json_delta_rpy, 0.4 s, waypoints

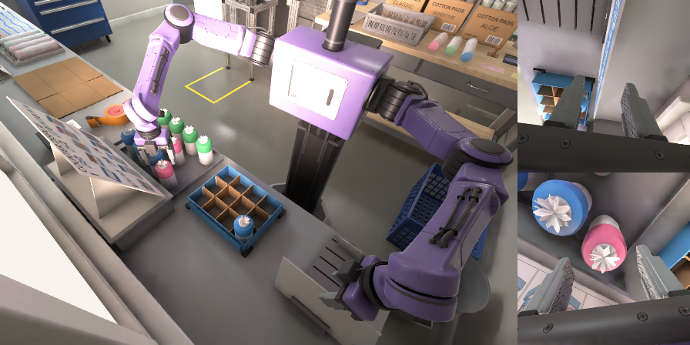R 539 -329 148, 0 0 -100, -66 75 0, 75. L 610 328 272, -2 -33 -95, 100 -6 0, 45. Base. Camera 829 268 808, -53 -35 -77, -59 81 5

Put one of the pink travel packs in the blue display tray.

{"right": {"position": {"x": 0.2, "y": 0.9, "z": -55.4}}, "left": {"position": {"x": 0.4, "y": 0.4, "z": -0.4}}}
